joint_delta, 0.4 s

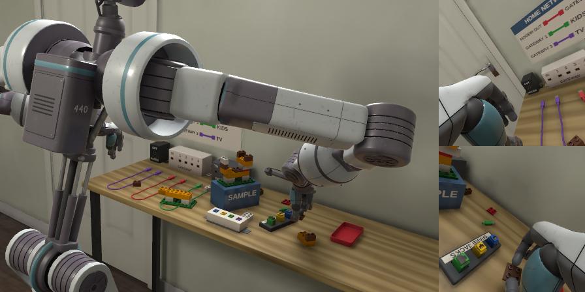R joints 92 67 -111 116 27 -44 75, 610 -315 844, 1 0 -100, 100 8 1, 14, tips 24 34 134, 26 80 135, 9 56 79. L joints -11 75 -5 134 -1 -67 90, 508 454 925, 30 15 -94, -85 -41 -33, 30, tips 21 -33 153, 30 -83 155, 6 -83 155. Torso joints 529. Base. Camera -745 -894 1547, 79 53 -31, 57 -82 5

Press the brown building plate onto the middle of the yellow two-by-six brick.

R490512488622444419547486t500503498i501495498m500500500 L503499498499501499498500t500500500i500500500m500500500 B500500500
